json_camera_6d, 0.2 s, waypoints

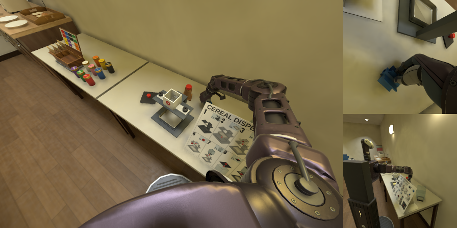R 245 -78 774, 47 26 84, -86 35 37, 0, tips 13 33 106, 20 46 106, 5 45 106, -8 34 55, -18 33 50. Base. Camera 644, 0 -56 -83
{"arm": {"position": [0.245, -0.078, 0.774], "rotation": [0.194, 0.900, -0.390, -0.861, 0.347, 0.372], "gripper": 0.000, "thumb": [0.013, 0.033, 0.106], "index": [0.020, 0.046, 0.106], "middle": [0.005, 0.045, 0.106], "ring": [-0.008, 0.034, 0.055], "little": [-0.018, 0.033, 0.050]}, "base": [0.000, 0.000, 0.000]}

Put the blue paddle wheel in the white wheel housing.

{"arm": {"position": [0.245, -0.078, 0.774], "rotation": [0.201, 0.896, -0.396, -0.860, 0.355, 0.366], "gripper": 0.000, "thumb": [0.014, 0.048, 0.100], "index": [0.019, 0.041, 0.103], "middle": [0.005, 0.039, 0.102], "ring": [-0.008, 0.034, 0.054], "little": [-0.018, 0.033, 0.049]}, "base": [0.000, 0.000, 0.000]}
